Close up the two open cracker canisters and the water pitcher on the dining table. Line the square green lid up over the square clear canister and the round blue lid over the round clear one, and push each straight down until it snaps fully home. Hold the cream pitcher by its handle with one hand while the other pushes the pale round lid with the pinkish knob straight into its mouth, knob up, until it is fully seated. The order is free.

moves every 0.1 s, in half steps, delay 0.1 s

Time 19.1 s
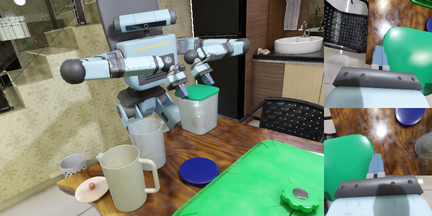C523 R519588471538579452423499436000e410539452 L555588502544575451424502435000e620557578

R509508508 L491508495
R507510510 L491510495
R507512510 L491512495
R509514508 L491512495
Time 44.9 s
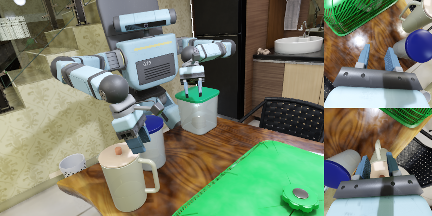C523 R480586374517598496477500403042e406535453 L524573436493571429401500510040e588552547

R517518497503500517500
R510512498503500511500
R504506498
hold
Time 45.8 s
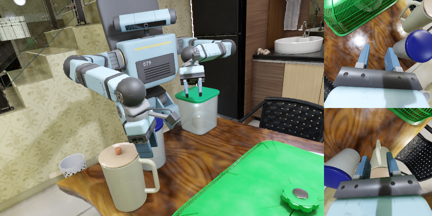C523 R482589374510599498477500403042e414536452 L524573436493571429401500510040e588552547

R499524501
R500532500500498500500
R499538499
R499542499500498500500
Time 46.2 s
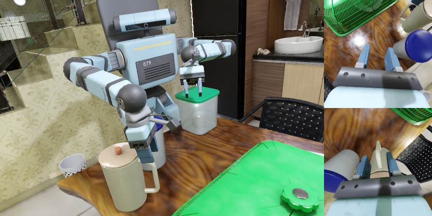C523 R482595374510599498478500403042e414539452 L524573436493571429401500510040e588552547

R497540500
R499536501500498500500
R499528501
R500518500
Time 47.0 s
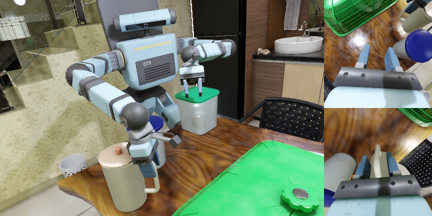C523 R481606374510599498479500402042e414544452 L524573436493571429401500510040e588552547

R500500500500500500460
R500500500500500500460
R500500500500500500471
hold
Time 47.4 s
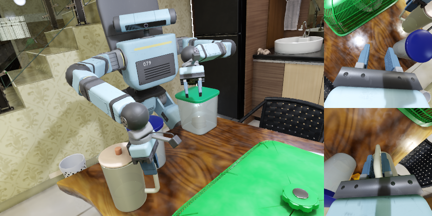C523 R481606374510599498479500402015e414544452 L524573436493571429401500510040e588552547

hold
hold
R500498500
R500496500499498501500
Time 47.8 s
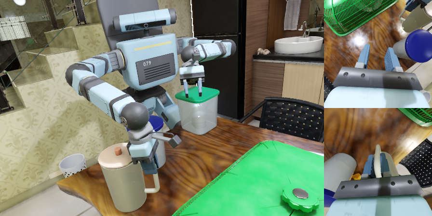C523 R481606374511599498478500402015e414544452 L524573436493571429401500510040e588552547

R500490500
R499486499
R500484500
R500484500
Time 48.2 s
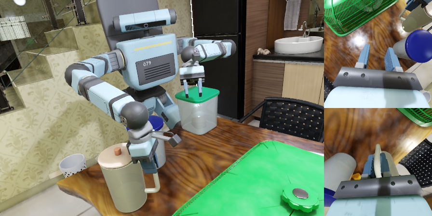C523 R481605374511599498479500402015e413543452 L524573435493571430401500510040e588552547

R500486500
R500484500
hold
R500492503502500504500
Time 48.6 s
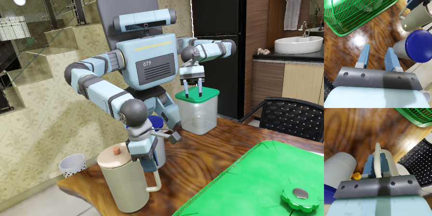C523 R481603374511599497479500402015e413542452 L524573435493571430401500510040e588552547

hold
hold
R506496500500504503500
R517496499501508501500
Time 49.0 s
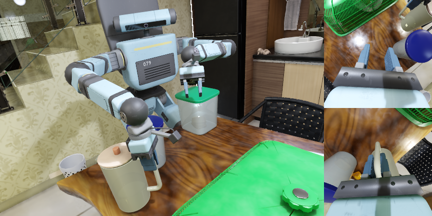C523 R482603374510600498478500402015e414542452 L524573436493571430401500510040e588552547

R534496499500512500500
R545494498499518501500
R557494498501524501500
R565496498501528501500
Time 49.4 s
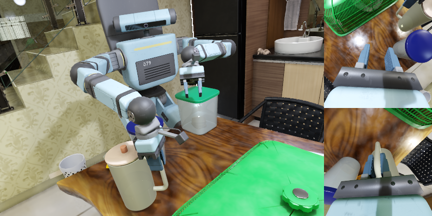C523 R489602373510599496468500405015e424543452 L524573435493571430401500510040e588552547

R566496499500528503500
R567496502500528500500
R564496505500530500500
R563496509500530500500
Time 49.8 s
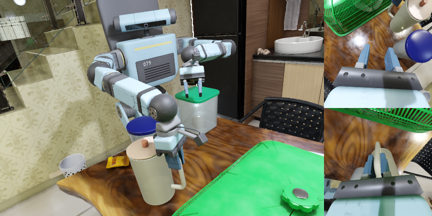C523 R504602373508599495449500414015e441546455 L524573436493571430401500510040e588552547

R559496513500530500500
R554496518500530500500
R549496527501532499500
R544496532503532500500
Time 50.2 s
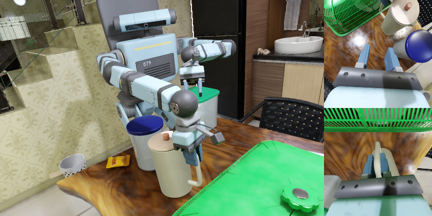C523 R516602376506599492431499428015e452547458 L524573436493571430401500510040e588552547

R535496541503532500500
R527496547501532499500e476470494
R513496553503530497500e457462490
R501498558503530500500e447462489
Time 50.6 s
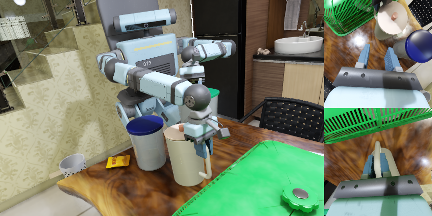C523 R523602384505599490416499446015e448541457 L524573436493571429401500510040e588551547

R488498563503530500500e443464488 Le499506499
R480500563503528500500e442464492
R471500560501526501500e443468494
R469500556501524501500e443468496
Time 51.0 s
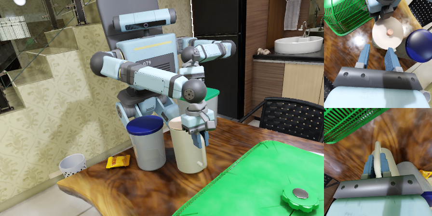C523 R521602398503599490406499466015e435533455 L524573436493571430401500510040e588552547

R470504544503520500500e456478497
R477508531503516500500e467486500
R486512515501510501500e484498499
R494516503e496506499 L500500497500498500500
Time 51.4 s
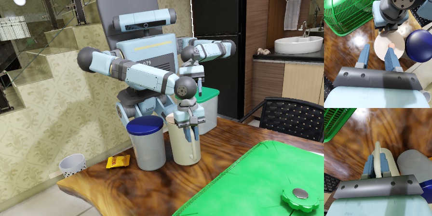C523 R515603406502599490402500479015e428530454 L524573436493571429401500510040e588552547

R498518496500502500500e500506500 L493502493499496501500
R498518493 L483506489497492500500
R500516494 L468510481493486499500
R500514497 L458514472487480499500
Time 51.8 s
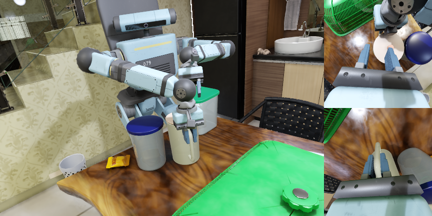C523 R514605405501600491402500481015e428531454 L521574434496569428400500505040e583553545

L456516470487478499500
L459516473489478500500
R501510501 L468512481492484500500
L478508488494490500500
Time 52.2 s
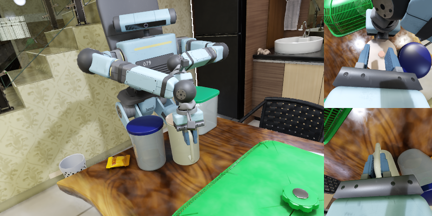C523 R514605405501600491402500481015e429531454 L512577428508563423401500489040e572554540

L491504495497494500500
hold
L500500500
hold
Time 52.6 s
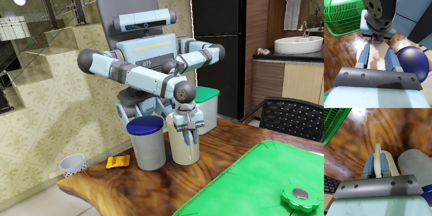C523 R514606405501600491402500481015e429531454 L510578427511561422401500486040e570555539

hold
L500506500
L501514499
L501522496
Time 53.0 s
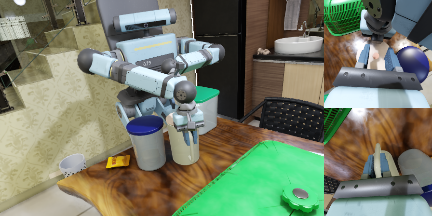C523 R515606405501600491402500481015e429531454 L510579427511561422401500486040e570555539

L501530496
L501532496
L501530496
L501524496
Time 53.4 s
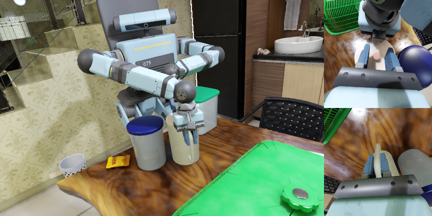C523 R515606405501600491402500481015e429531454 L510585426511561422401500486040e569559539

L501520499
L500518500
L501522499
L503526497
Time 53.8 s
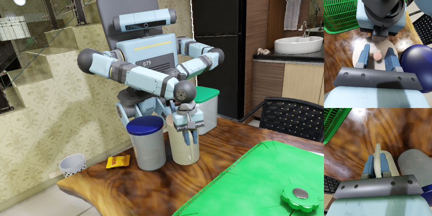C523 R514605405502600491402500481015e429531454 L510588426511561421401500486040e569560539

L503532497
L501536499
L501542496
L504548493
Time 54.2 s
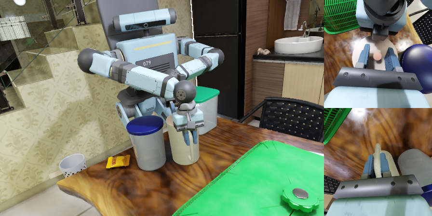C523 R514605405502600490402500481015e429532454 L510589426511559420401500486040e569561539

L504554493
L504556493
L504558493
hold
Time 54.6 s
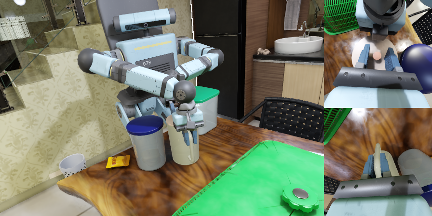C523 R514605405502600490402500481015e429532454 L510589426511558419401500486040e569562539

R503506500
hold
hold
L507552493
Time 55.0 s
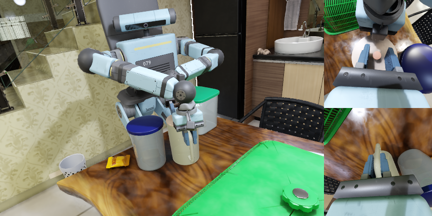C523 R514606405502599490402500481015e429532454 L510589426511558419401500487040e569562539

L507546493
L507534493
L504518496
L503500497
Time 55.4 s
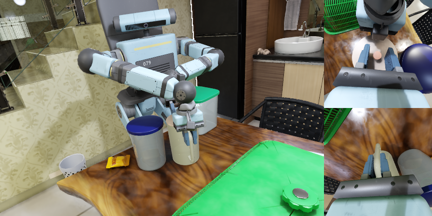C523 R514606405501600490402500481015e429532454 L510589426511560421401500486040e569561539

L503478500
L500456511
L497446527
L493448546e529468510
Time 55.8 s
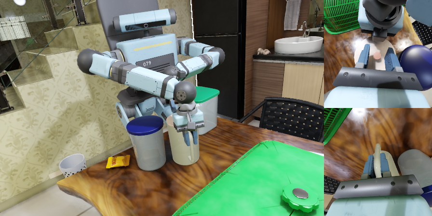C523 R514606405501600490402500481015e429531454 L510581429511561422401500486040e572557540

R500502500 L489454558e537468513
R501498499 L492462558
R503492494499496501500 L493476551
R508486486499492501500 L496482534
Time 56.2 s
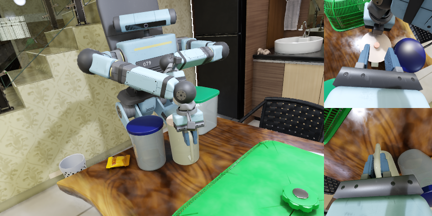C523 R515606405501600490402499480015e429531454 L509573439511561422401500486040e579552542

R512482473500488500500 L496492519
R517484458503480500500
R519492447503474500500
R519492441503472500500 L500502500
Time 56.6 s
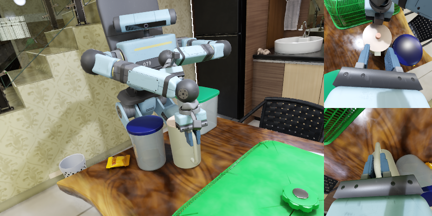C523 R518603396503599490406499466015e435535454 L508571443511561422401500486040e580551543

R515494440501472501500
R508494442500470500500
R499496445500470500500
R487498450500470500500
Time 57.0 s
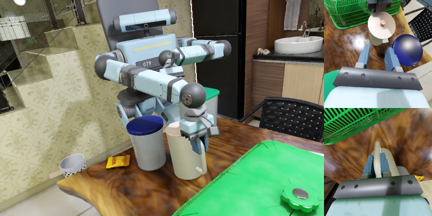C523 R520603384505600491415500448015e447542456 L508571443511561422401500486040e580551543

R476498456500468500500
R460496463499468501500
R451498476497468503500
R441498487497468503500
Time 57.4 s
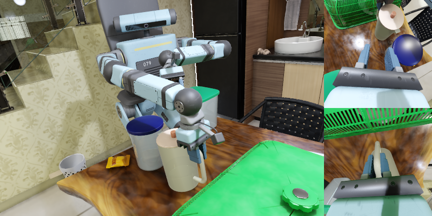C523 R514603376508599494429501430015e447546456 L508571443511561422401500486040e580551543

R436498495499468501500
R431502501501468501500
R429502505501470501500
R429500505499470501500e418480492
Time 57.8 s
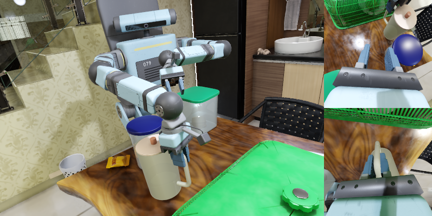C523 R500603375509600495447500415015e429543453 L508571443511561422401500486040e580551543

R429500503499470501500e425484496
R432502500501472501500e439492498
R442504495501476501500
R457508493499480501500
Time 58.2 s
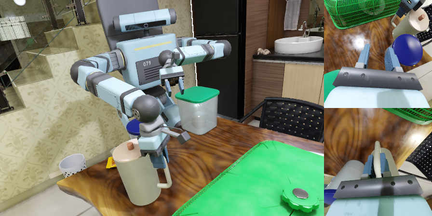C523 R486603375510599497467501406015e416541452 L508571443511561422401500486040e580551543

R473512491499486501500
R486516492
R497518494499496499500
R500516497
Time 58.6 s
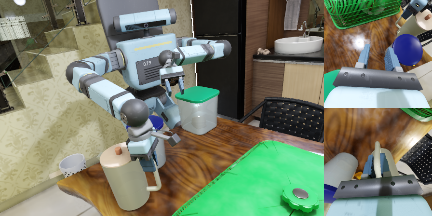C523 R481605374508600499474501403015e415542452 L508571443511561422401500486040e580551543

R500512497
hold
hold
R499500499501500501500
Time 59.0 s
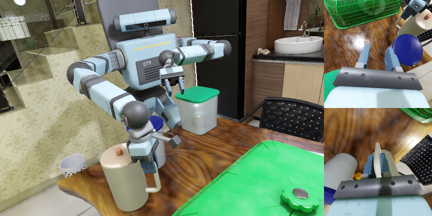C523 R481605374508600499475501403015e415543452 L508571443511561422401500486040e580551543

hold
hold
hold
R500498500
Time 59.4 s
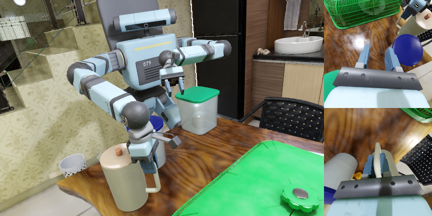C523 R481605374508600499475501403015e415543452 L508571443511561422401500486040e580551543

hold
hold
hold
R500498500501500501527
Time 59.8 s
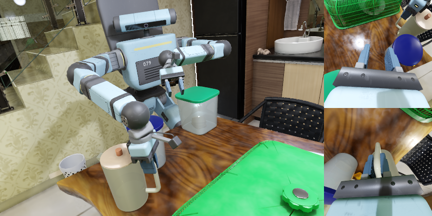C523 R481605374508600499475501403015e416543452 L508571443511561422401500486040e580551543

R500500500500500500500
hold
hold
L500500500
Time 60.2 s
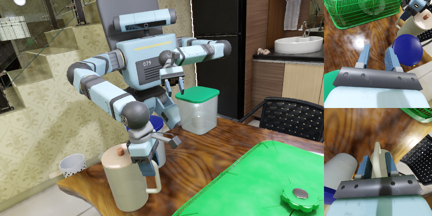C523 R481605374508600499474501403042e416543452 L508571443511561422401500486040e580551543

R500498500499500499500
R500496500497498497500
R500482500497498497500
R500464500
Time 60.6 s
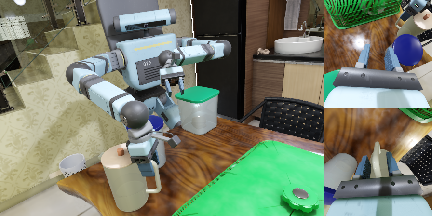C523 R481604374509600498475500403042e414542452 L508571443511561422401500486040e580551543

R500446503499502499500
R499436507498504496500 L500498503
R495432514497508494500 L500494508
R491434524495516490540 L501490514500500500540
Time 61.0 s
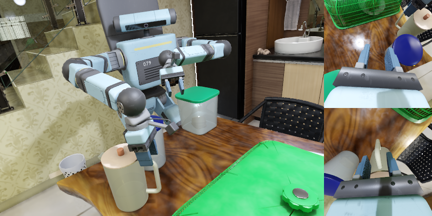C523 R481592375512599496473499404042e409535453 L508571443511561422401500486040e580551543

R490438534492522485540 L502486518500500500540
R486442544489524482540 L504482523500500500540
R483446550491526481527 L504482525500500500540
R484448553491528481500e415474527 L504480528500500500526
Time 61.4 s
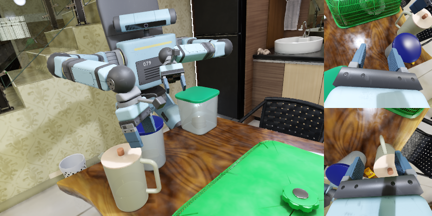C523 R478578383521597486457497410093e391529457 L509568448511561422401500486078e583549545

R482450554489530479500 L504480528
R481454556489530479500 L504480528
R481460553489526482500 L502482527
R485466546492522485500 L502486524
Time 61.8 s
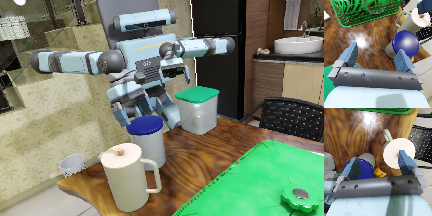C523 R474568395531591472438498422094e374526463 L509563454511561422401500486093e587547547

R489474536495518487500 L505490518
R491484524497512492500 L503494511
R496492513498506496500 L500498506
hold
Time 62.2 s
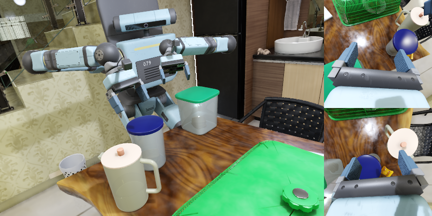C523 R471563402535587464429500430094e367526466 L510561458511561422401500486093e588546548

L500500500
hold
R500500500
hold
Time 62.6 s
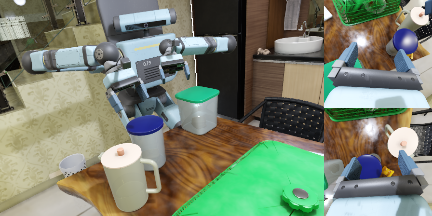C523 R471562403535587464428500430094e367526466 L510561458511561422401500486093e588546548

hold
hold
hold
hold
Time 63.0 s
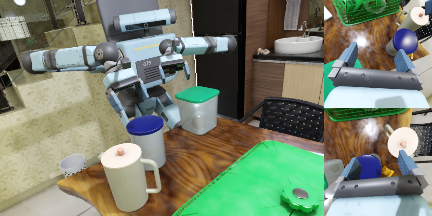C523 R471562403535587464429500430094e367526466 L510561458511561422401500486093e588546548

hold
hold
hold
hold
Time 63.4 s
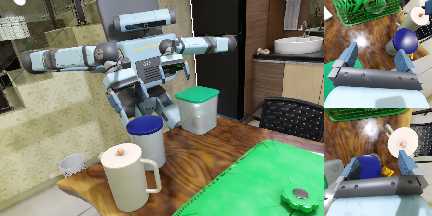C523 R471562403535587464429500430094e367526466 L510561458511561422401500486093e588546548

done
